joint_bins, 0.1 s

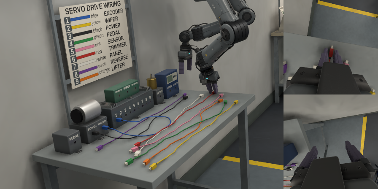R joints -39 4 -6 121 11 -76 14, 221 -238 907, 9 -2 -100, -29 -96 -1, 94. L joints -32 23 -43 104 -24 -51 -42, 31 10 839, -14 -40 -91, -95 33 0, 21. Torso joints 638. Base. Camera -197 2014 1411, 29 -92 -27, -96 -27 -11

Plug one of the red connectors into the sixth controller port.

128 128 128 128 128 128 128 255 128 128 128 128 128 128 128 0 128 128 128 128
